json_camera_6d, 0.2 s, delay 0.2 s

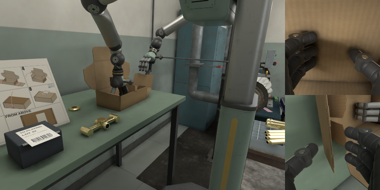R 17 -161 1209, -35 88 -32, -40 -45 -80, 40, tips 0 -31 145, 23 26 146, 0 27 146, -23 26 146. L -137 33 1012, -2 96 28, -53 22 -82, 49, tips 0 35 145, 23 -31 146, 0 -32 146, -23 -32 146. Base. Camera 336, 2 -96 -28
{"right": {"position": [0.017, -0.161, 1.209], "rotation": [0.848, 0.156, -0.507, -0.397, -0.448, -0.801], "gripper": 0.040, "thumb": [0.000, -0.031, 0.145], "index": [0.023, 0.026, 0.146], "middle": [0.000, 0.027, 0.146], "ring": [-0.023, 0.026, 0.146]}, "left": {"position": [-0.137, 0.033, 1.012], "rotation": [0.846, 0.163, -0.508, -0.533, 0.224, -0.816], "gripper": 0.049, "thumb": [0.000, 0.035, 0.145], "index": [0.023, -0.031, 0.146], "middle": [0.000, -0.032, 0.146], "ring": [-0.023, -0.032, 0.146]}, "base": [0.000, 0.000, 0.000]}

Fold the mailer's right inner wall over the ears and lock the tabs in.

{"right": {"position": [0.045, -0.111, 1.275], "rotation": [0.848, 0.154, -0.507, -0.347, -0.561, -0.751], "gripper": 0.040, "thumb": [0.000, -0.030, 0.145], "index": [0.023, 0.028, 0.147], "middle": [0.000, 0.028, 0.146], "ring": [-0.023, 0.028, 0.146]}, "left": {"position": [-0.137, 0.040, 1.011], "rotation": [0.846, 0.155, -0.510, -0.533, 0.222, -0.816], "gripper": 0.049, "thumb": [0.000, 0.034, 0.145], "index": [0.023, -0.033, 0.147], "middle": [0.000, -0.032, 0.147], "ring": [-0.023, -0.032, 0.146]}, "base": [0.000, 0.000, 0.000]}
